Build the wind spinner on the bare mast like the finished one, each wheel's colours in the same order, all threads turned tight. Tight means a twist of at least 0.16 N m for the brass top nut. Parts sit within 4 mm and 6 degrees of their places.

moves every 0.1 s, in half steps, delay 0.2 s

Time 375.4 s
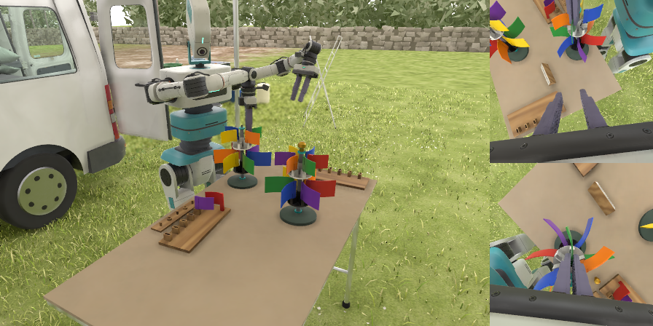C522 R500617645500600500527500404005e449553590 L560588685468591472433500574038e550558765

R495500510500464500500
R495500510500464500500
R497500508500470500500
R496500504500480500500
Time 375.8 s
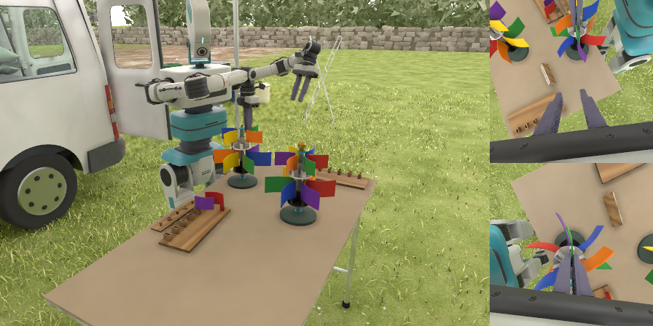C522 R499617647501600500550500414005e449554590 L560588685468591472433500574038e550558765

R498500502502490500500
hold
hold
R500500500500502500515
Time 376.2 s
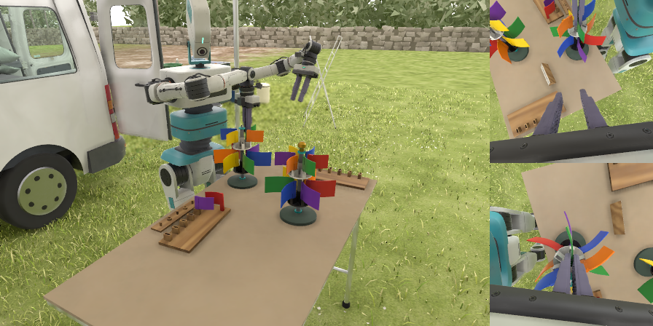C522 R498617648501600501561500421005e450555590 L560588685468591472433500574038e550558765

hold
hold
hold
hold
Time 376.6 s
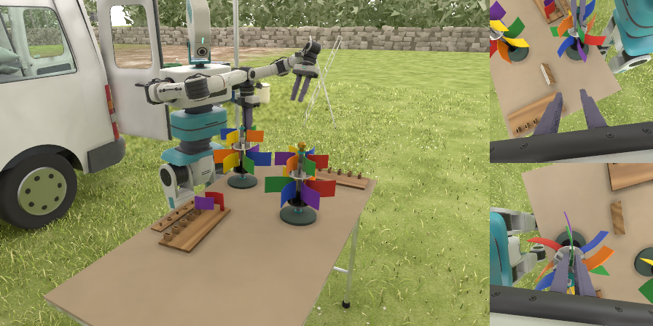C522 R498617648501600501561500421020e450555590 L560588685468591472433500574038e550558765

hold
R500476500
R500448498
R493426490498502500500
R484414477498508502500
